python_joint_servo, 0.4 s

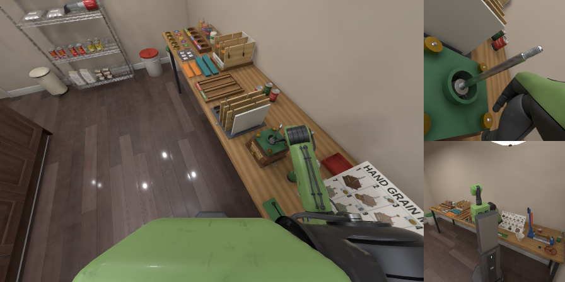R joints 5 28 110 -83 12, 484 -379 139, -9 -35 -93, 97 -23 0, 21, tips 16 22 124, 14 74 127, 7 43 74, -10 40 66. Torso joints 855. Base. Head 0 58. Camera 119 0 736, 53 0 -85, 0 -100 0
arm.servo_j([0.089, 0.494, 1.912, -1.449, 0.206])
arm.gripper.move(0.021)
arm.move_thumb(0.016, 0.022, 0.124)
arm.move_index(0.014, 0.074, 0.127)
arm.move_middle(0.007, 0.043, 0.074)
arm.move_ring(-0.010, 0.040, 0.066)
torso.move(0.855)
base.move(0.000, 0.000, 0.000)
head.move(0.000, 1.011)

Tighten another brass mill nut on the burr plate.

arm.servo_j([0.063, 0.488, 1.900, -1.385, 0.155])
arm.move_thumb(0.015, 0.022, 0.124)
arm.move_index(0.014, 0.073, 0.127)
arm.move_middle(0.006, 0.043, 0.074)
